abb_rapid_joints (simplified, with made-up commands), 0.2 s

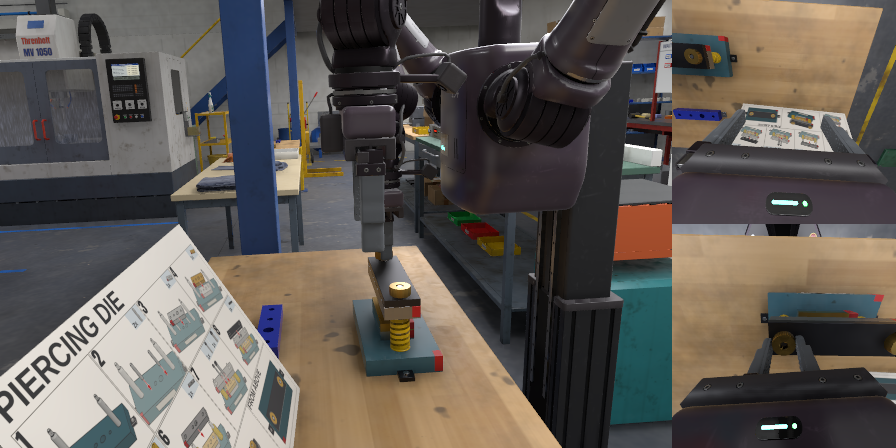R joints 143 -2 -120 132 -33 22 -145, 264 13 140, 0 0 -100, -10 99 0, 33. L joints 15 136 -7 122 -71 43 119, 337 408 296, 0 -1 -100, 3 100 -1, 110. Torso joints 781. Base. Camera 395 928 431, -5 -97 -25, -100 6 -4
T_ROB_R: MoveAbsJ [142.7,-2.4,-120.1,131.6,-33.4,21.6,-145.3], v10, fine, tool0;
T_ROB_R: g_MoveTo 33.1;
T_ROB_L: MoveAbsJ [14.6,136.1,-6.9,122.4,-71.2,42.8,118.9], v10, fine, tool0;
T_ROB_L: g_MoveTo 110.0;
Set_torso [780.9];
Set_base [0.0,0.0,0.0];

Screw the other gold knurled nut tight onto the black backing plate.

T_ROB_R: MoveAbsJ [140.0,-1.1,-118.6,131.4,-37.1,21.1,-126.3], v60, fine, tool0;
T_ROB_R: g_MoveTo 0.0;
Set_base [0.0,-0.1,0.0];
